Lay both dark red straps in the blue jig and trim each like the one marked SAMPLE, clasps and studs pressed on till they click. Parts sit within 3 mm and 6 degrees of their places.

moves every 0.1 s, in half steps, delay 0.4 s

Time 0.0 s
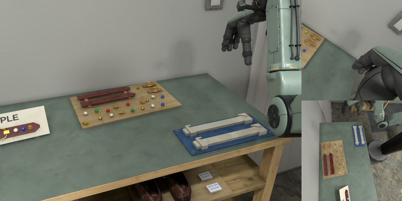C528 R569578475500600500472500596115t519487648i527625649m505626650r484626645e586589397

hold
B501500503
B505500512
B511500525
R496502502 B516500537
R493504502 B519501546
B522501553
B524501557
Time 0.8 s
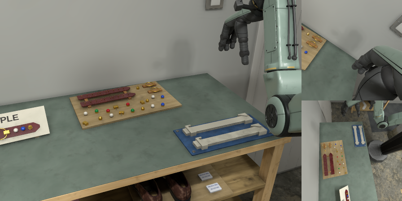C528 R565577475500600500470500595115t519487648i527625649m505626650r484626645e584589397

R500498500 B525501559
B525501559
B524501556
B522501550
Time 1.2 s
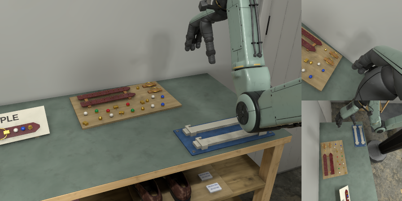C528 R536578477500600500456500590115t519487648i527625649m505626650r484626645e568590402

B518501542
B513501532
B508500519
R504498500 B504500507
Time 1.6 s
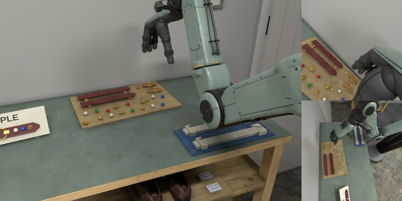C528 R501578474500600500441500581115t519487648i527625649m505626650r484626645e546589406

R505498501
hold
hold
hold
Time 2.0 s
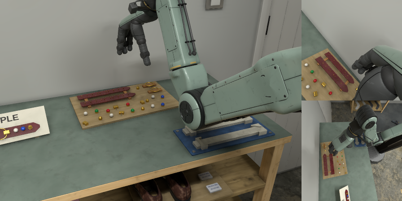C528 R485578470500600500435500576115t519487648i527625649m505626650r484626645e533589406

E498500
E481502
E452505
E422509
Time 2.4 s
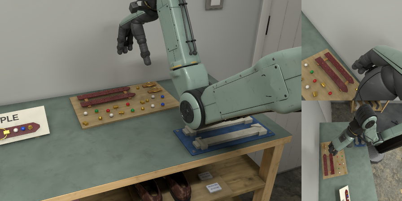C528 R486578471500600500435500576115t519487648i527625649m505626650r484626645e533589406

E404511
E406510
E429508
hold
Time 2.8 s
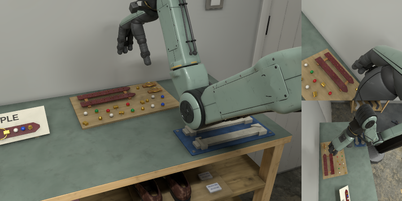C528 R486578471500600500435500576115t519487648i527625649m505626650r484626645e533589406

hold
hold
hold
hold
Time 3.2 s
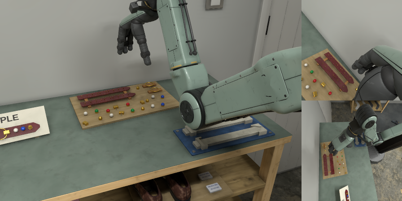C528 R486578471500600500435500576115t519487648i527625649m505626650r484626645e533589406

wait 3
Ri501500500r500490501
Ri502500500m502500500r500456495
Ri503500500r502427464
Rm503500500r503437441
Rr503467446
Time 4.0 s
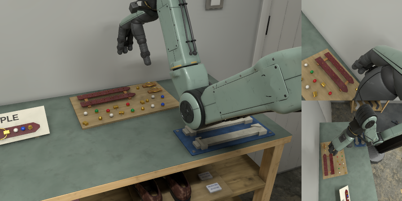C528 R486578471500600500435500576115t519487648i527625649m505626650r484626645e533589406

Rm501500500r501493471
Rr500498490
Rr500500494
R496510503500502500500t500503501i500494501m500497500
